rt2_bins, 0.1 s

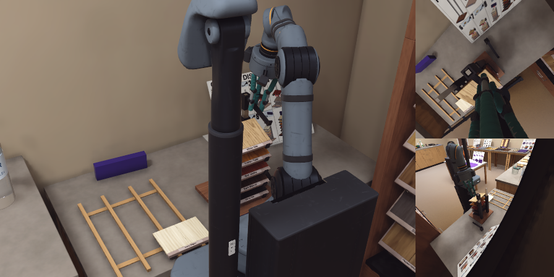R 492 -298 332, 25 1 -97, 2 -100 -1, 22. Base. Camera -567 495 1037, 73 -43 -53, -51 -86 0

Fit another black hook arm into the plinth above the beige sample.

0 128 128 122 128 128 128 227 128 128 128
